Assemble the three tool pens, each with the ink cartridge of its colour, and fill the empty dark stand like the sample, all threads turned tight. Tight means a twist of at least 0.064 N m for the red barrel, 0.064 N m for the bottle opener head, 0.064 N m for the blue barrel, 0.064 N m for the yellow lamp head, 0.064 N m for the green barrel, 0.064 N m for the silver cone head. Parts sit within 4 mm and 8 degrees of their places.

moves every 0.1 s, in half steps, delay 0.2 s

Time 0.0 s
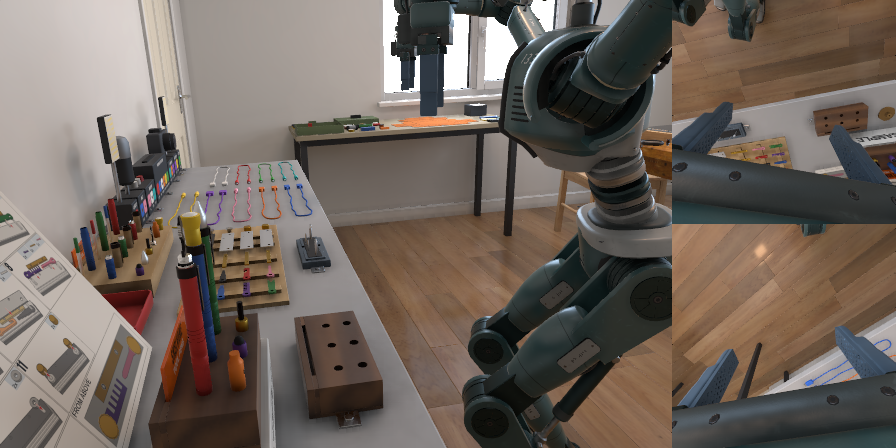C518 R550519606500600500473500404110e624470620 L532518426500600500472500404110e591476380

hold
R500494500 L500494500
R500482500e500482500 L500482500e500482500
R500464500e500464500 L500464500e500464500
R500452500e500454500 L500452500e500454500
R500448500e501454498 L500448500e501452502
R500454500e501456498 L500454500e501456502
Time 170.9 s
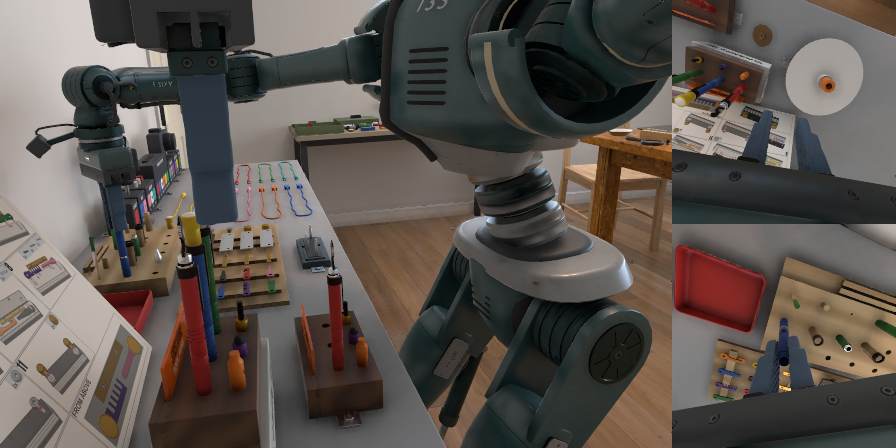C518 R409560443500600500451500587012e456506502 L483520317500600500522500403027e551483291

R499506502502616501500
R499506502502616501500
R500506500502616501500
R500506500501614502500
R500506500501614502500
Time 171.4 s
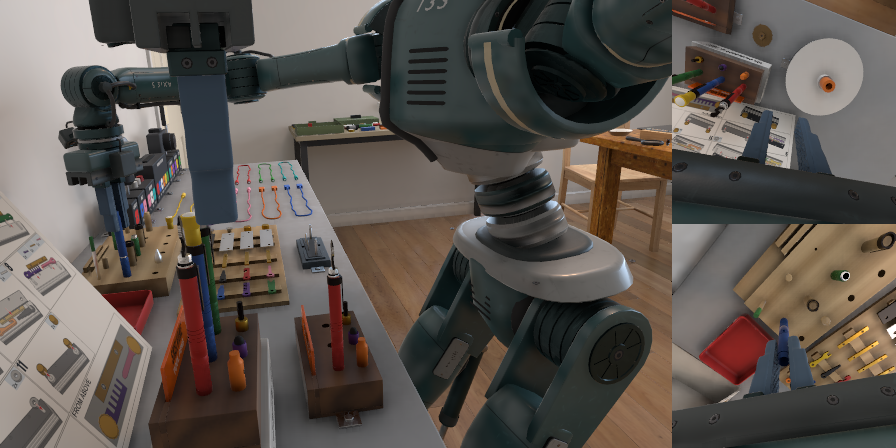C518 R409560443500600500544500590012e456506502 L483520317500600500522500403027e551483291

R499506502500616500500
R498506501500616500500
R499506502502616501500
R500506500502608501500
R500506500500568500500
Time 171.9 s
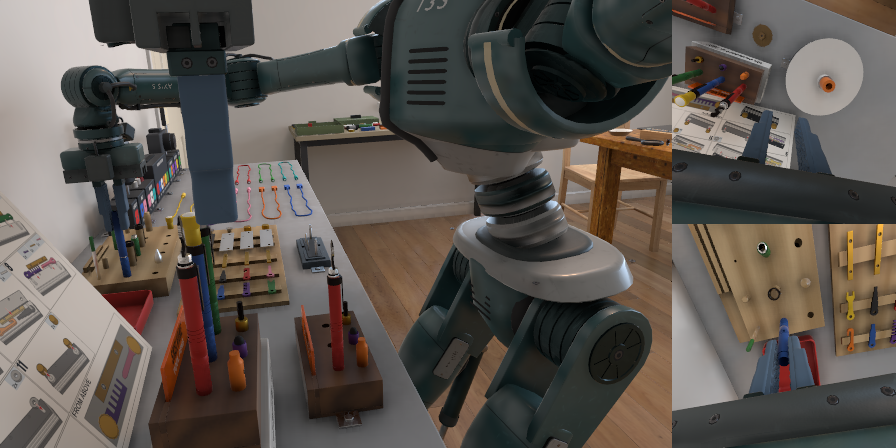C518 R409560443500600500600500506012e456507502 L483520317500600500522500403027e551483291

R500506500500526500500
hold
hold
R500502500500500500510
R500498500500492500500
R500496500500450500500
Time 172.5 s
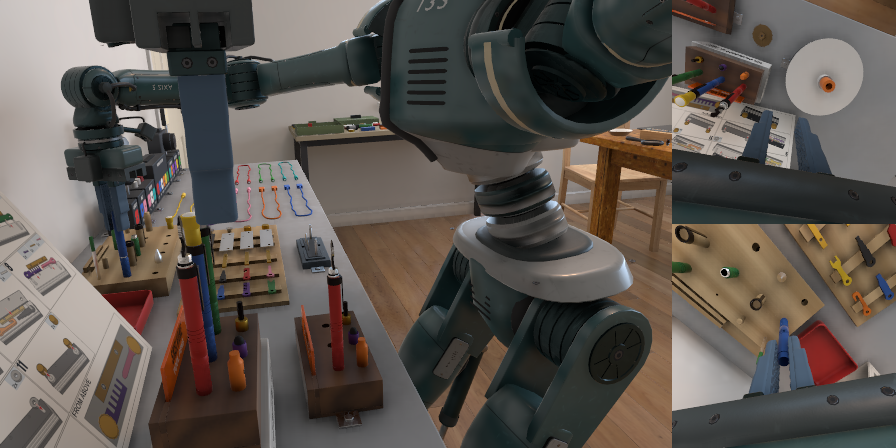C518 R409560443500600500594500466012e456508502 L483520317500600500522500403027e551483291

R500496500500406500500
R500498500500386500500
R500500500501380498500
R500500500501380498500
R500500500498380499500
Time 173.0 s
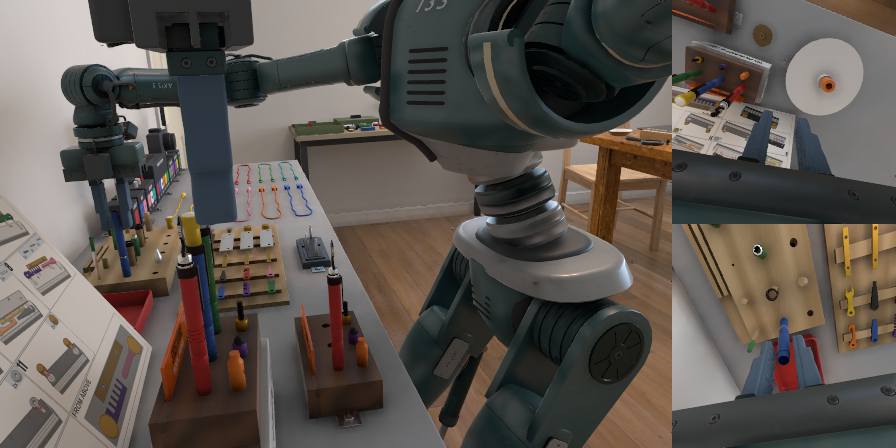C518 R409559443500600500598500522022e456507502 L483520317500600500522500403027e551483291

R500500500498380499500
R499500502500380500500
R500502500501380498500
R500500500501380498500
R498500499498380499500
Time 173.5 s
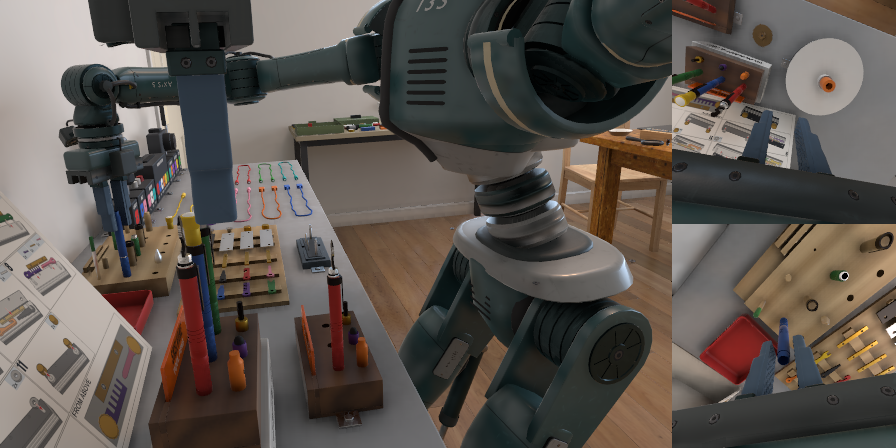C518 R409559443500600500524500597022e456506502 L483520317500600500522500403027e551483291

R500500500498380499500
R500500500501380498500
R500500500501380498500
R500500500498380499500
R500500500498380499500e499490502
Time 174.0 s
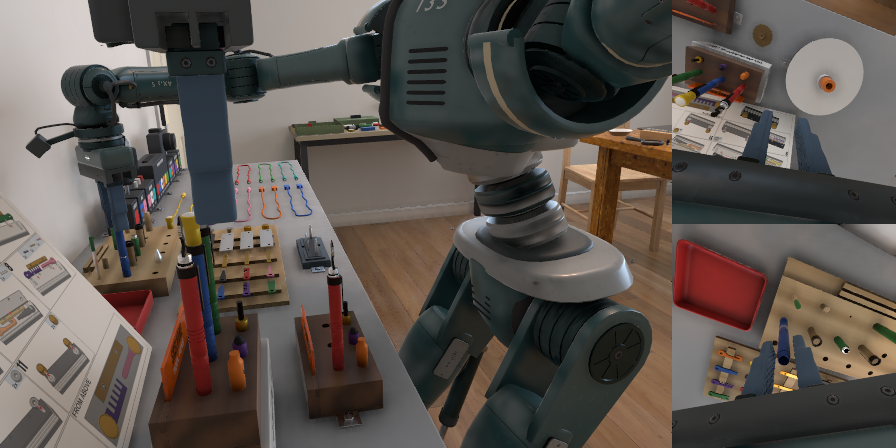C518 R409559443500600500423500564022e456505502 L483520317500600500522500403027e551483291

R500500500500380500500
R500500500501380498500
R500500500501380498500
R500500500499380498500
R500500500498380499500
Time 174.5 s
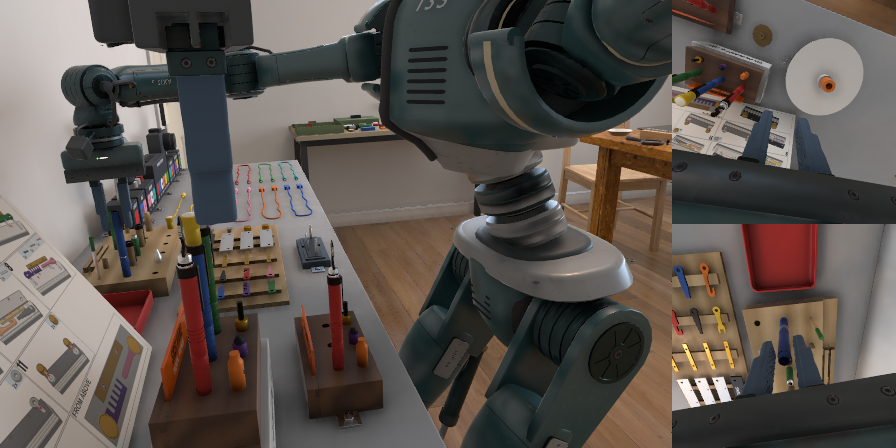C518 R409559443500600500413500450022e456503502 L483520317500600500522500403027e551483291

R500500500500380500500
R500500500500378500500
R500500500501380498500
R499500502501380498500
R500500500501388498478
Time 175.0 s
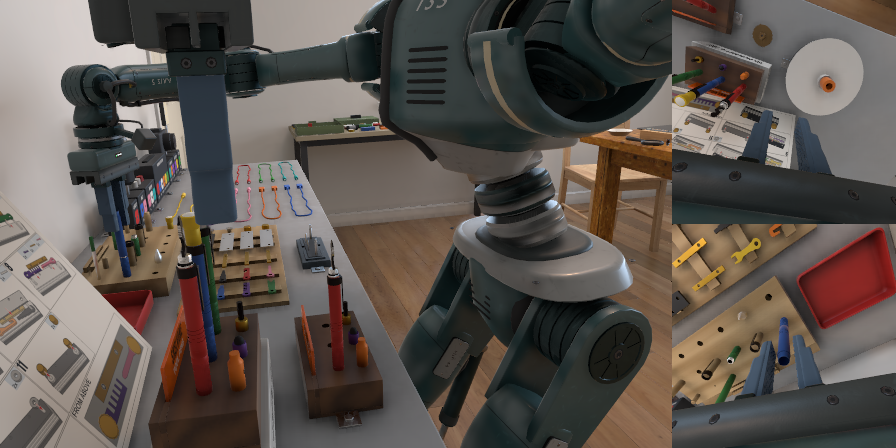C518 R409559443499600500496500400022e456503503 L483520317500600500522500403027e551483291

R500500500500430500500
R500500500500474500500
hold
R500502500500502500500
R500506500500520500500
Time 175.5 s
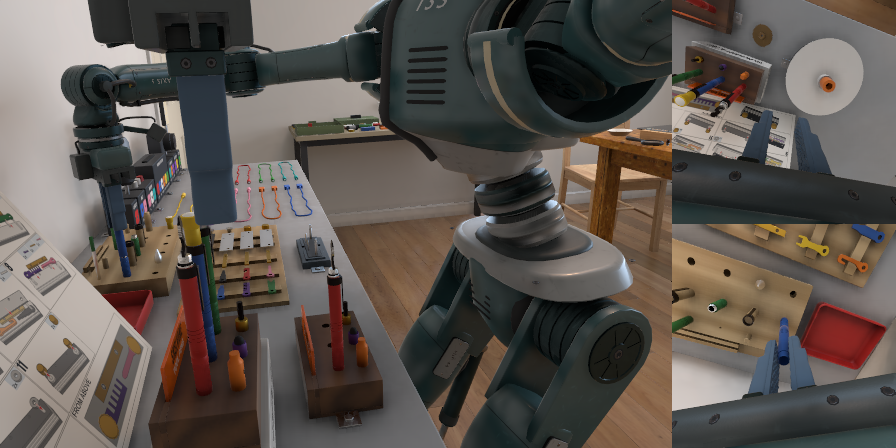C518 R409559443500600500566500425012e456503502 L483520317500600500522500403027e551483291

R500510500500542500500
R500510500500574500500
R500512500500602500500
R500512500500616500500
R500512500502618501500
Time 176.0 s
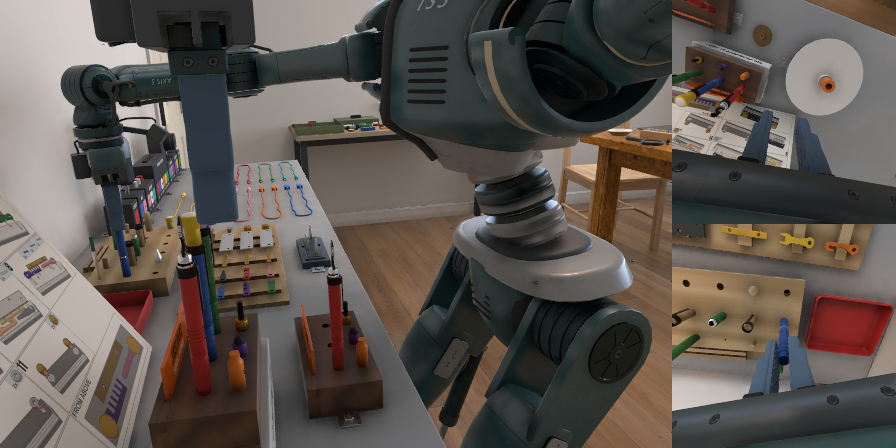C518 R409559443500600500540500408012e456503502 L483520317500600500522500403027e551483291

R500512500502618501500
R500512500499618502500e499498502
R499512502499618502500e499498502
R499512502500618500500e500506500
R500512500500620500500
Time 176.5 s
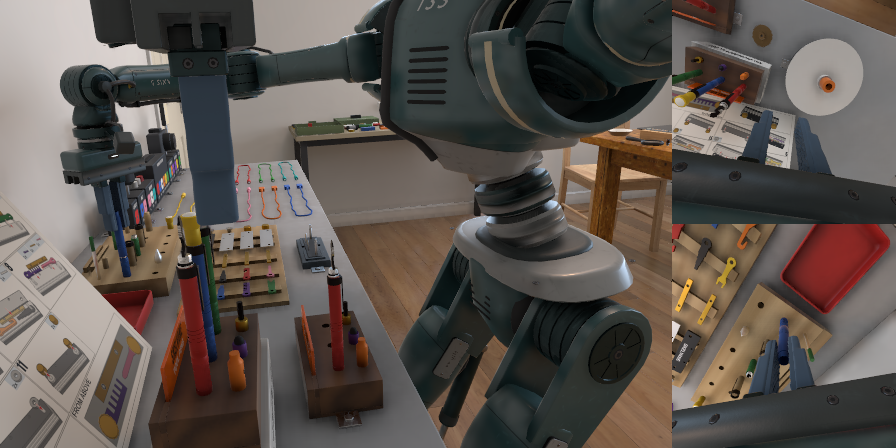C518 R409559443500600500439500421012e456503502 L483520317500600500522500403027e551483291

R500512500502618501500
R500512500502618501500
R500512500500618500500
R502512501499618502500
R502512501502618501500
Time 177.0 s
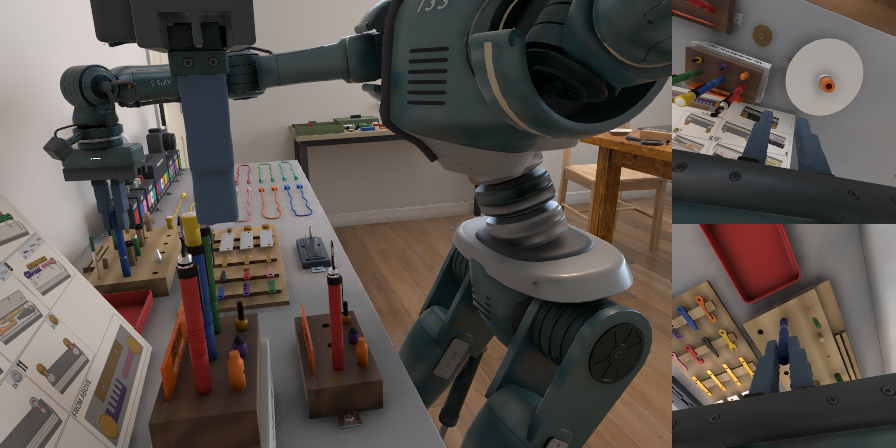C518 R409559443500600500404500527012e456504502 L483520317500600500522500403027e551483291

R500512500500620500500
R500512500500620500500
R500512500500618500500
R500512500500618500500
R500512500502618501500
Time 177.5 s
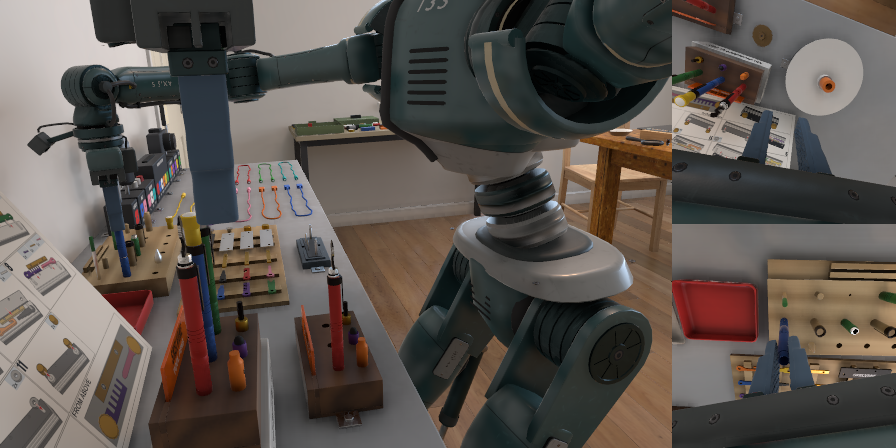C518 R409559443500600500468500595012e456505502 L483520317500600500522500403027e551483291

R500512500502618501500
R500512500500618500500
R500512500499618502500
R500512500500618500500
R500512500500620500500
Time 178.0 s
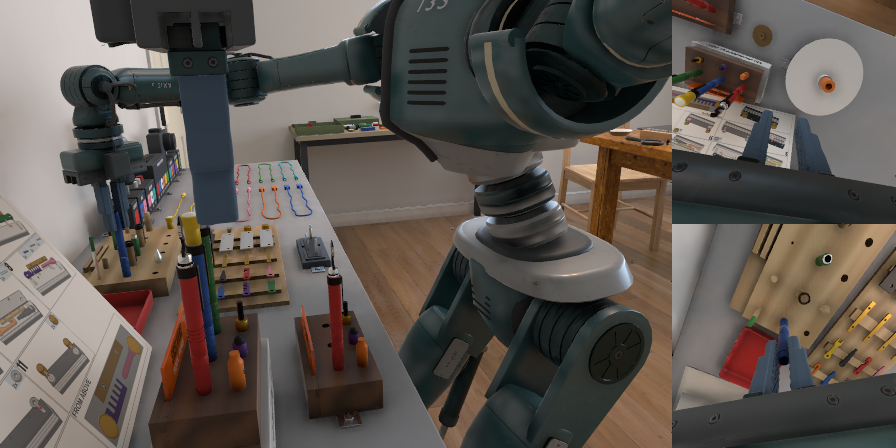C518 R409559443500600500568500573012e456507502 L483520317500600500522500403027e551483291

R500512500500620500500
R500512500500610500500e500502500
R500512500500570500500
R500512500500528500500
hold
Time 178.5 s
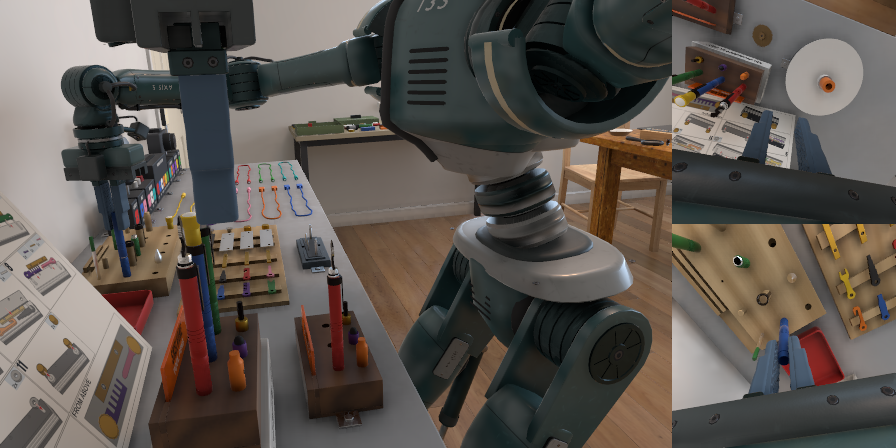C518 R409560443500600500597500476012e456508502 L483520317500600500522500403027e551483291

hold
R500506500500500500510
R500502500500492500500
R500500500500452500500
R500498500500406500500
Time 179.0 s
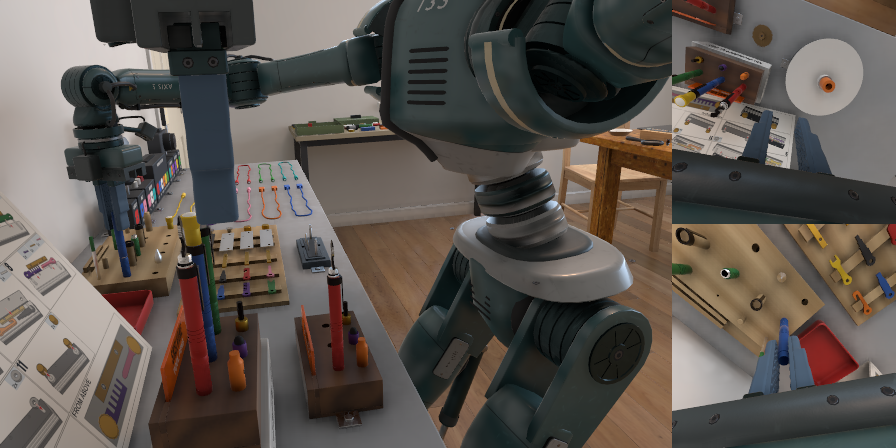C518 R409560443500600500594500465012e456508502 L483520317500600500522500403027e551483291

R500498500500384500500
R500500500501380498500
R500500500499380498500
R501500498499380498500
R500500500500380500500
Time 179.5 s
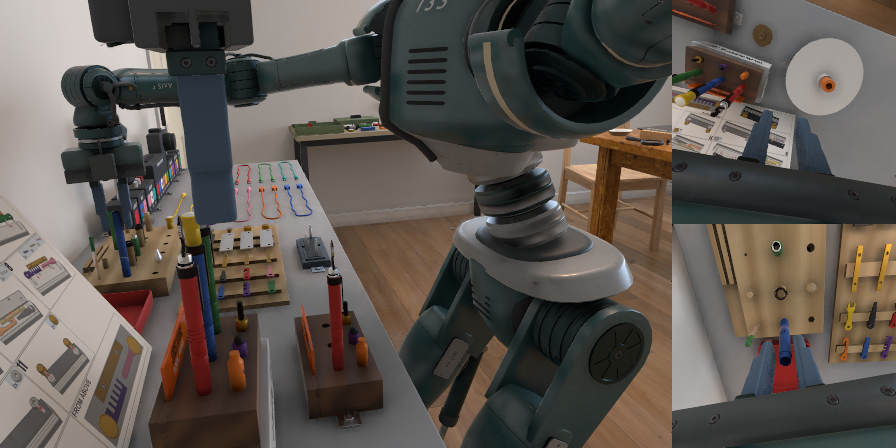C518 R409560443500600500591500542022e456507502 L483520317500600500522500403027e551483291

R500500500500380500500
R500500500498380499500
R500500500499380498500
R500500500500380500500
R500500500500378500500
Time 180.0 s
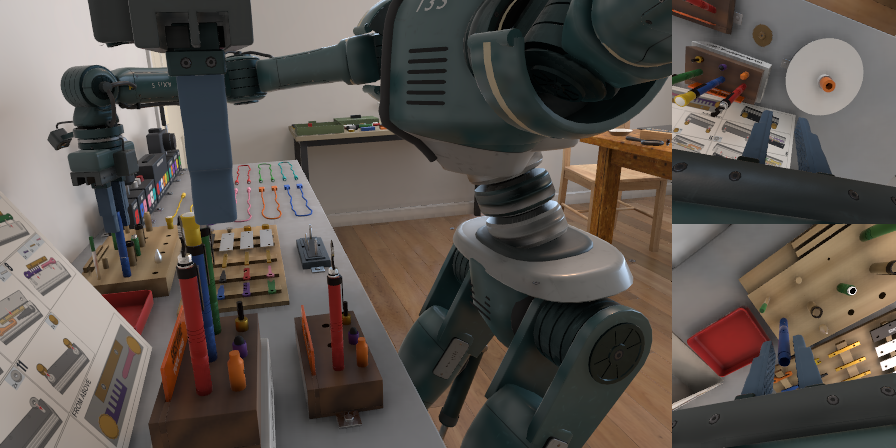C518 R409560443500600500503500600022e456506502 L483520317500600500522500403027e551483291

R500500500501380498500
R500502500501380498500
R500502500498380499500
R500500500498380499500
R500500500501380498500
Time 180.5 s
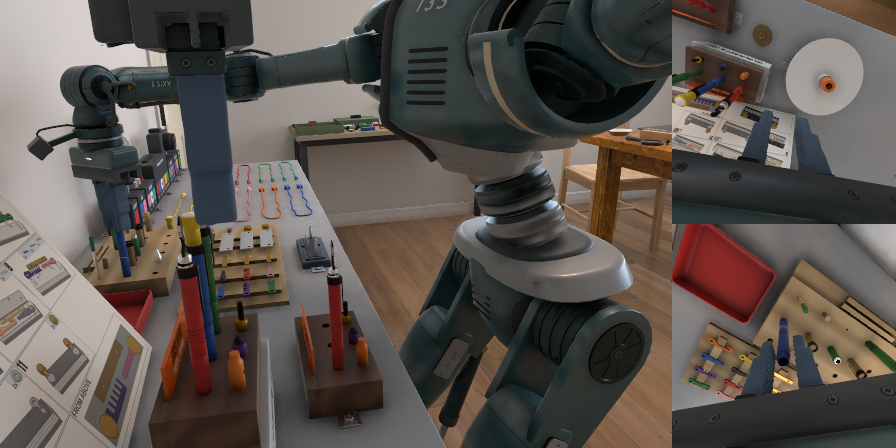C518 R409560443500600500411500546022e456505502 L483520317500600500522500403027e551483291

R500500500501380498500
R500500500499380498500
R500500500498380499500
R500500500500378500500
R500500500500380500500
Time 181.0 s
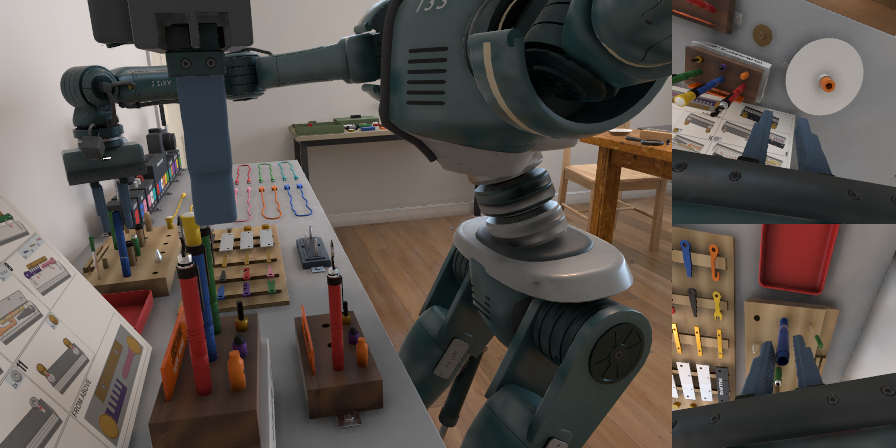C518 R409560443500600500419500441022e456504502 L483520317500600500522500403027e551483291

R500500500501380498500
R500500500501380498500
R500500500499380498500
R500500500499388498478
R499500502500428500500
